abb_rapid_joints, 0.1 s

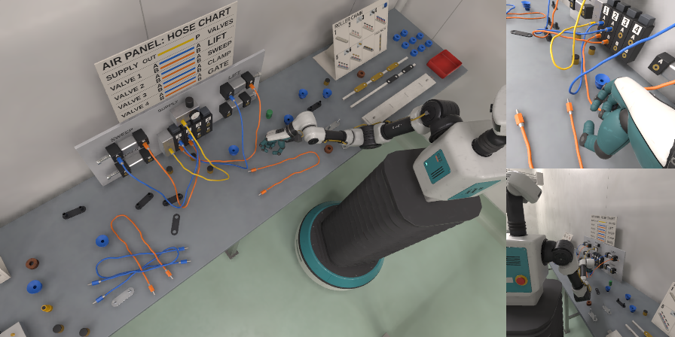R joints 13 16 98 19 -66 35, 546 -291 960, 18 39 -90, 91 -41 1, 8, tips 17 31 106, 18 64 108, 6 43 74, -10 40 66, -22 39 59. Torso joints 462. Base. Camera 889 374 2301, -17 -40 -90, -98 17 11
MoveAbsJ [13.3,16.3,97.8,18.9,-66.4,35.0], vmax, fine, tool0;
g_MoveTo 7.8;
Set_thumb [17.1,30.7,106.0];
Set_index [17.6,63.7,107.6];
Set_middle [6.4,43.3,74.3];
Set_ring [-10.0,40.3,65.9];
Set_little [-21.7,39.3,59.4];
Set_torso [462.2];
Set_base [0.0,0.0,0.0];

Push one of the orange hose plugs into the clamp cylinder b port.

MoveAbsJ [14.3,8.5,94.9,0.6,-64.6,49.2], vmax, fine, tool0;
g_MoveTo 7.9;
Set_thumb [17.0,30.5,106.1];
Set_index [17.4,63.8,107.1];
Set_middle [6.3,43.4,73.9];
Set_ring [-10.0,40.3,66.0];
Set_little [-21.4,39.4,59.5];
Set_base [0.0,-0.1,0.0];
